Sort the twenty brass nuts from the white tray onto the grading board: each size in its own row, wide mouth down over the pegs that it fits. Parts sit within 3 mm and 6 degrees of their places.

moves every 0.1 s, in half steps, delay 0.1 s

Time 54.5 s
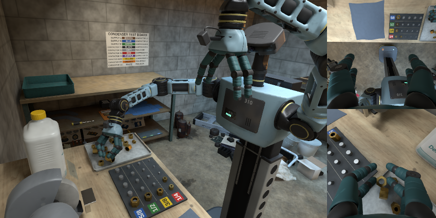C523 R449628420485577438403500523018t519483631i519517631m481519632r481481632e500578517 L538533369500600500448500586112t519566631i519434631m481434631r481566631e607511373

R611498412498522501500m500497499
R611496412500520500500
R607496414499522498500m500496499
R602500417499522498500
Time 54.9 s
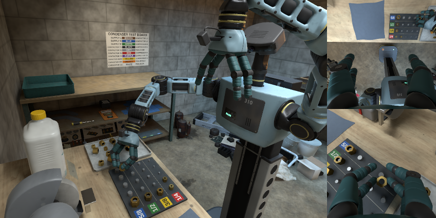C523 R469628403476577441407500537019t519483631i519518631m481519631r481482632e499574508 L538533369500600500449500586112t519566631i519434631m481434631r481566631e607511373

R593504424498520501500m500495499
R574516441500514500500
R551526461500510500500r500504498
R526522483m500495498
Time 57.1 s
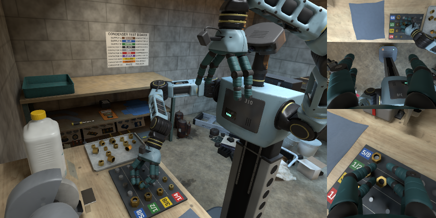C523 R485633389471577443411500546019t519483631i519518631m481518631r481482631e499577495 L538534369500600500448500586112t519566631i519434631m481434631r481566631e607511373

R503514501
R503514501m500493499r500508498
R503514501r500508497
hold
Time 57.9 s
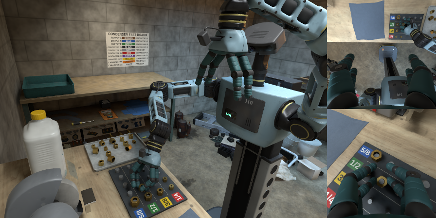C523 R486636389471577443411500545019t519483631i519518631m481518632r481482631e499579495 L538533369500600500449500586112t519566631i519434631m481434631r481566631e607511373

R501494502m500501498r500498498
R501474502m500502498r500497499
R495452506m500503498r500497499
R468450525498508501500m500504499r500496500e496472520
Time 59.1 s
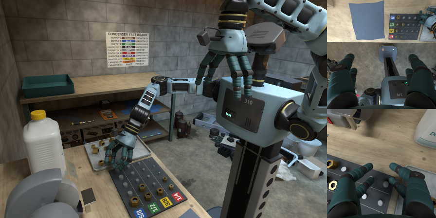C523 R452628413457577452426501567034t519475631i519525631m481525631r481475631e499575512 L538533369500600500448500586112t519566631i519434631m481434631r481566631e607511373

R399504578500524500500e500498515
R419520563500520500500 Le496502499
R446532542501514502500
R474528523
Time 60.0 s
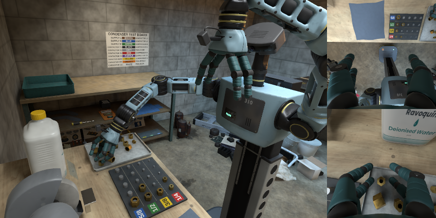C523 R435633426451577459435500576034t519475631i519525631m481525631r481475631e499575514 L538533369500600500449500586112t519566631i519434631m481434631r481566631e607511373

hold
R504498499
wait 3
R504516499t500505500i500494500m500495500r500505500
R504532499500498500500
R504530499r500505500
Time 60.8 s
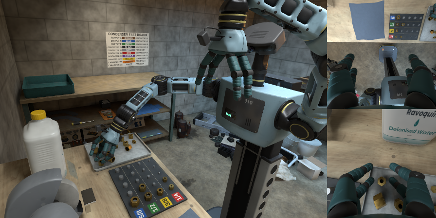C523 R436635425451577458435500576030t519477631i519523631m481523631r481477631e499576513 L538533369500600500449500586112t519566631i519434631m481434631r481566631e607511373

R502516499500498500500t500505500i500495500m500495500r500505500
Rt500501500i500498500m500499500r500501500
Rt500507498i500488496m500489497r500511497
Rt500515494i500476489m500477490r500523490
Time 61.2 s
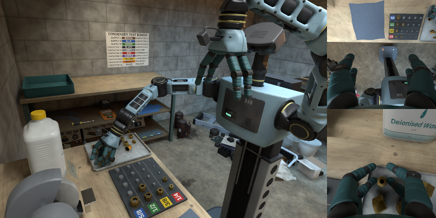C523 R436638425452577458435500576020t519481631i519518631m481519631r481481631e499577513 L538533369500600500449500586112t519566631i519434631m481434631r481566631e607511373

R504494501t500519491i500471484m500470485r500530485
R503470501t500512495i500481490m500475488r500525488
R508446498500498500500t500492504i500514506m500500501r500499501
R540440481500494500500t500491504i500515506
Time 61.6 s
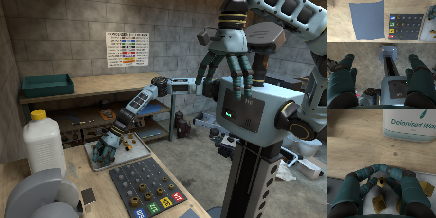C523 R436636425452577458435500576000t519491627i519502625m481516630r481484630e499576514 L538533369500600500448500586112t519566631i519434631m481434631r481566631e607511373

R576452463500488500500m500500501
R608472449500482500500
R620486443500480500500i500503501m500498500
R626496439500478500500t500500501m500497500r500502500
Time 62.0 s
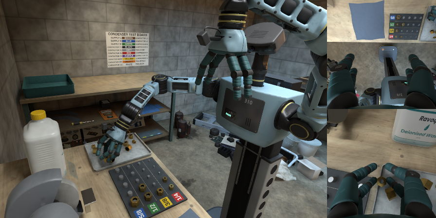C523 R446629420454577455430500572016t519483631i519516631m481518632r481482632e500574515 L538533369500600500448500586112t519566631i519434631m481434631r481566631e607511373

R627500439499478498500
R626500439499478498500t500501500r500503499
R628498441499478498500m500497499
R626498441500478500500
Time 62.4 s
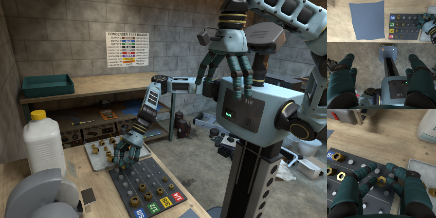C523 R467628410460577450422500562018t519483631i519517631m481518632r481482632e499574512 L538533369500600500448500586112t519566631i519434631m481434631r481566631e607511373

R624500442500478500500r500503499e496500447
R611508448500482500500m500497498r500504499
R591514456500484500500m500496498
R562522472
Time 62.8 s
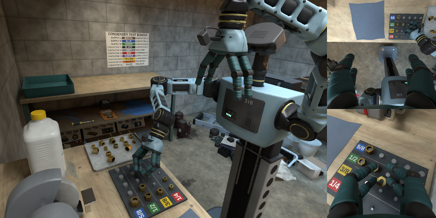C523 R490629398467577445414500551017t519484631i519517631m481517632r481482632e498575503 L538533369500600500449500586112t519566631i519434631m481434631r481566631e607512373

R536524487499494498500r500504498
R516518497r500505498
hold
hold
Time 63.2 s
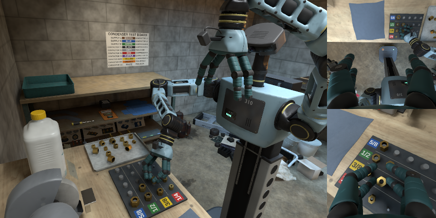C523 R497633395469577444412500548017t519484631i519517631m481517631r481483631e498577500 L538534369500600500449500586112t519566631i519434631m481434631r481566631e607512373

hold
Rm500495498r500505498
hold
R501498502
R499498503m500495499r500506499
hold
Rm500494499
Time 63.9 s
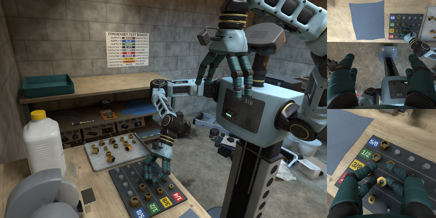C523 R496633396469577444412501548017t519484631i519517631m481517631r481483631e498577501 L538533369500600500449500586112t519566631i519434631m481434631r481566631e607512373

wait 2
R502500499r500506498
R499502498500502500500
R499506498500504500500m500493498
R499510498
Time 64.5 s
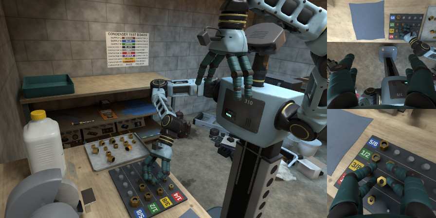C523 R496633395469577444413501549017t519484631i519517631m481517632r481483631e498577500 L538533369500600500449500586112t519566631i519434631m481434631r481566631e607512373

R502512499
R503512501
R503512501
R503512501m500493497r500507497
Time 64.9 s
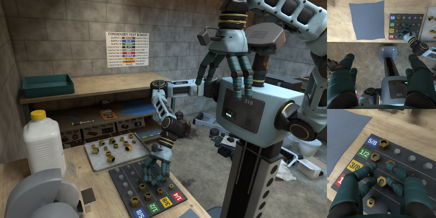C523 R496635395469577444413501550017t519484631i519517631m481517632r481483631e499578500 L538533369500600500449500586112t519566631i519434631m481434631r481566631e607512373

hold
hold
R501500502
Rm500493498
hold
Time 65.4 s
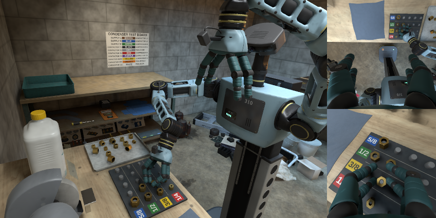C523 R496637395469577444413501550017t519484631i519517631m481517631r481483631e499579499 L538534369500600500449500586112t519566631i519434631m481434631r481566631e607512373

Rr500508498
Rt500490500i500509500m500503499r500498499
Rm500504499r500496499
R501488502m500506499r500494499
R501466504m500506500r500494499
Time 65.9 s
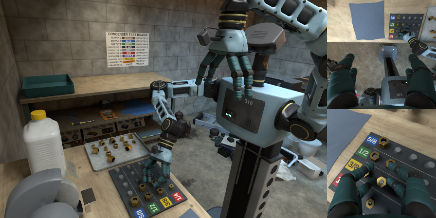C523 R496637395469577444413501550032t519476631i519524631m481519630r481481630e499579500 L538534369500600500449500586112t519566631i519434631m481434631r481566631e607512373

R491450519500498500500m500506501r500495501
R473452555499492503500r500496501
R451466589497488503500
R438484614495486504500
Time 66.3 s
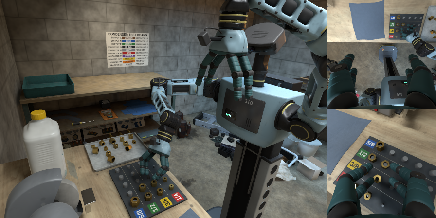C523 R492629402470576442412500547036t519474631i519526631m481525631r481475631e499575509 L538534369500600500449500586112t519566631i519434631m481434631r481566631e607512373

R434494622496484501500e531486631
R432500624496484501500e540482628
R432498624496484501500
R434500622494484502500
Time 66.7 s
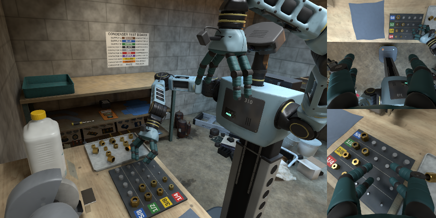C523 R480628424475574438407500538036t519474631i519526631m481526631r481474631e505573532 L538534369500600500448500586112t519566631i519434631m481434631r481566631e607511373

R434498622494484502500
R434500622496484501500
R432500624496486501500
R432500622496484501500
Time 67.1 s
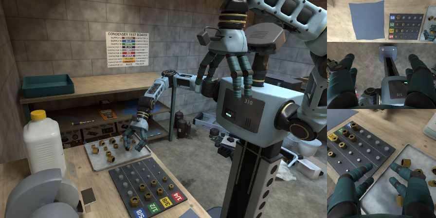C523 R468628445480572433404500529036t519474631i519526631m481526631r481474631e515573547 L538533370500600500448500586112t519566631i519434631m481434631r481566631e607512373

R436502617494486502500
R444508602496486501500
R458516578496490501500
R475522546
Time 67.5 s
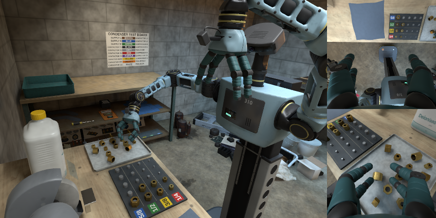C523 R458629463485570430402501521036t519474631i519526631m481526631r481474631e521573553 L538533370500600500448500586112t519566631i519434631m481434631r481566631e607512373

R491524519
hold
hold
R504500499
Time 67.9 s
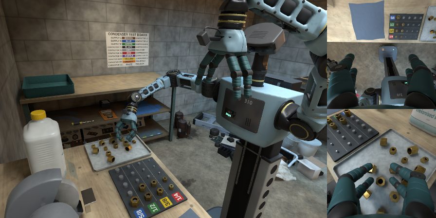C523 R456633466486569429402501520036t519474631i519526631m481526631r481474631e521574553 L538534369500600500449500586112t519566631i519434631m481434631r481566631e607512373

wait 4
R503498497
hold
hold
R504498499
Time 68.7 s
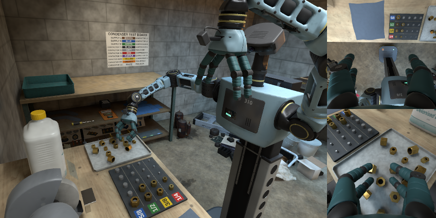C523 R457633466486569429402501521036t519474631i519526631m481526631r481474631e521574553 L538533370500600500448500586112t519566631i519434631m481434631r481566631e607512373

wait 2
R504516499t500503500i500496500m500496500r500503500
R506530498500502500500t500505500i500495500m500495500r500505500
R506530498i500495500m500495500
Rt500505500i500495500m500495500r500505500
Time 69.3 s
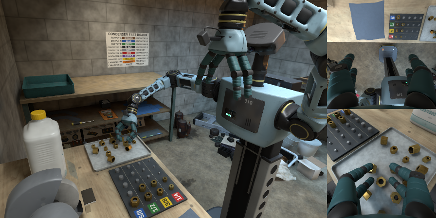C523 R457636465485569429402501521029t519477631i519523631m481523631r481477631e520575552 L538533370500600500449500586112t519566631i519434631m481434631r481566631e607512373

Rt500505500i500495500m500495500r500505500
Rt500507498i500489497m500489497r500511497
Rt500515494i500476490m500476490r500524490
R502494499t500518491i500471484m500470484r500530484
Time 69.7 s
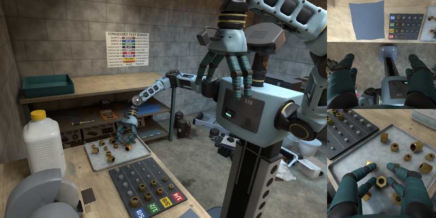C523 R457637465485569430402501521015t519484630i519515630m481518631r481482631e520575552 L538533370500600500449500586112t519566631i519434631m481434631r481566631e607512373

R502470499t500511495i500483491m500476488r500524489
R505446494t500491505i500514506m500500501r500500501
R517440461501504502500t500490505i500515506
R530454423501508502500i500514506r500500501
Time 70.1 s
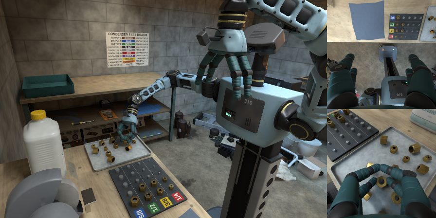C523 R457632465485569430402501522001t519489629i519507627m481518631r481482631e521574553 L538533370500600500449500586112t519566631i519434631m481434631r481566631e607512373

R542472388500510500500e463492468
R546486374500510500500t500499500i500503501
R547494370500512500500r500502500
R549498371500512500500m500497499
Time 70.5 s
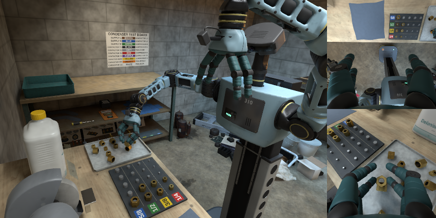C523 R462628449481570431404500526019t519482631i519517631m481519632r481481632e516573548 L538533369500600500448500586112t519566631i519434631m481434631r481566631e607511373

R549498371498512501500r500503499
R549496371498512501500
R549498371498512501500m500497499
R549498371500512500500m500496498r500504499e454506387
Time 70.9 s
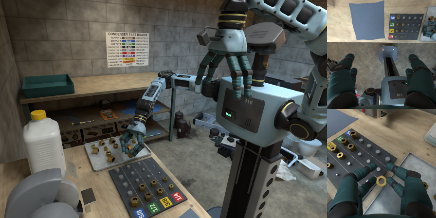C523 R470628427477570432406501533019t519482631i519518631m481519632r481481632e507573535 L538533370500600500449500586112t519566631i519434631m481434631r481566631e607511373

R547500376501512502500e461504384
R544502387501512502500
R533516420
R521526454498506501500m500496499r500504498
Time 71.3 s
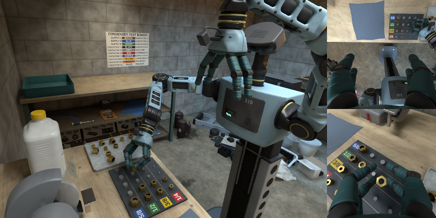C523 R478628403471570435408500540019t519482631i519518631m481518631r481481632e499574513 L538534369500600500449500586112t519566631i519434631m481434631r481566631e607511373

R509526482r500505498
Rm500495499
hold
hold
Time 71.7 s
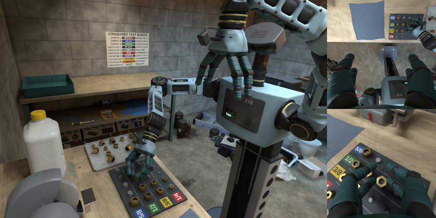C523 R480632399470570435409500542019t519482631i519518631m481519631r481482631e499576510 L538533369500600500449500586112t519566631i519434631m481434631r481566631e607511373

hold
Rr500505498
Rm500494498
hold
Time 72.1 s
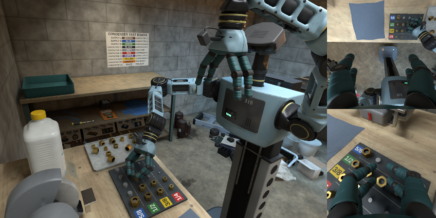C523 R480632399470570435409500542019t519482631i519518631m481519631r481482631e499576510 L538533369500600500448500586112t519566631i519434631m481434631r481566631e607511373

R501500504
Rr500506499
Rm500494498
hold
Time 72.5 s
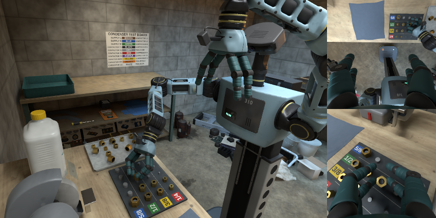C523 R480632400470570435409500542019t519482631i519518631m481518631r481482631e499576510 L538533369500600500449500586112t519566631i519434631m481434631r481566631e607511373

Rm500493498
hold
R502498499r500507498
R501500497500498500500
R503504497
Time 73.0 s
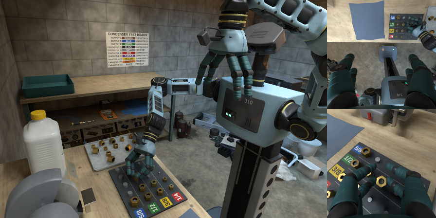C523 R480632399470570435409500542019t519482631i519518631m481518631r481482631e499576510 L538533369500600500449500586112t519566631i519434631m481434631r481566631e607511373

R504510499
R504512501
R503512501m500493498
R503512501r500508498
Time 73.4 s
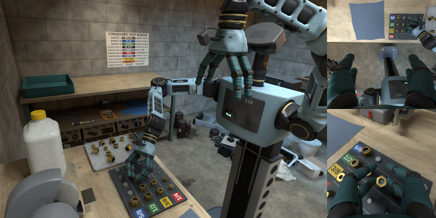C523 R480634399471570434409500541019t519482631i519518631m481518631r481482631e499577510 L538533369500600500449500586112t519566631i519434631m481434631r481566631e607511373

R502512499m500492498
R502510499
hold
Rr500508497
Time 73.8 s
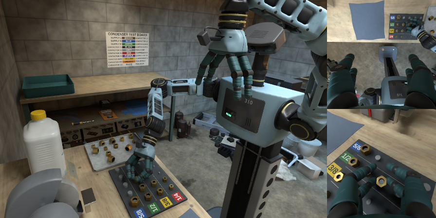C523 R480636399471570434409500541019t519482631i519518631m481518631r481482631e499578509 L538533369500600500449500586112t519566631i519434631m481434631r481566631e607511373

hold
hold
R503498501t500492500i500508500m500500499r500500498
R501494502m500501499r500498498
R501474504m500503498r500497498
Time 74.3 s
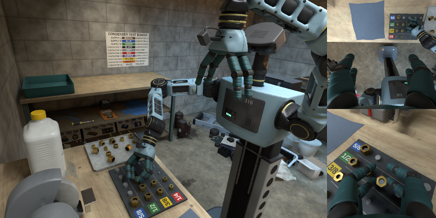C523 R480636399471570435409500541025t519479631i519520631m481519631r481481631e499578509 L538534369500600500448500586112t519566631i519434631m481434631r481566631e607511373

R495454512500498500500m500503499r500497499
R476452543504490499500m500504500r500496500
R454464580508480498500m500504501r500496501
R438480608511474496500m500504501r500496502
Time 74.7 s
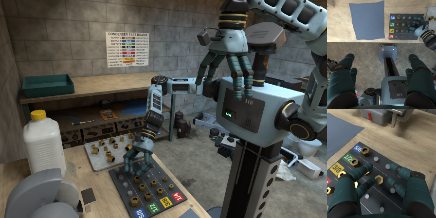C523 R477630403473571435408500538035t519474631i519525631m481522630r481478629e499575512 L538534369500600500449500586112t519566631i519434631m481434631r481566631e607511373

R431490619511472496500
R429498621511470496500
R431500620511470496500
R433500620511470496500
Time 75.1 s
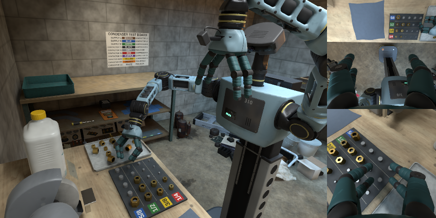C523 R464628426487576436402500520035t519474631i519526631m481525631r481475631e504572529 L538533370500600500448500586112t519566631i519434631m481434631r481566631e607511373

R433498620512470498500
R433500620512470498500
R434502617512472498500e502500506
R441510605512474498500
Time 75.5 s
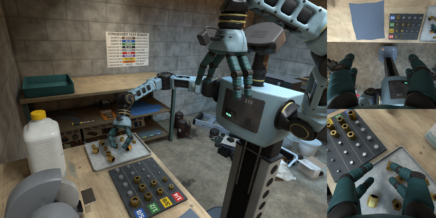C523 R453628447499580440400500503035t519474631i519526631m481525631r481474631e506574534 L538533370500600500448500586112t519566631i519434631m481434631r481566631e607511373

R452516587511478501500
R471524555
R488528529504494501500
R499520509
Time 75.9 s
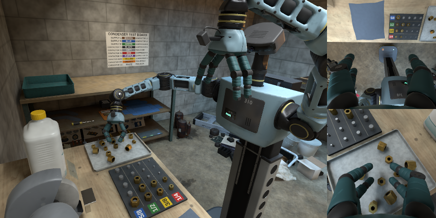C523 R446632458504582444400500493035t519474631i519526631m481525631r481474631e506575533 L538533370500600500449500586112t519566631i519434631m481434631r481566631e607511373

hold
hold
hold
hold
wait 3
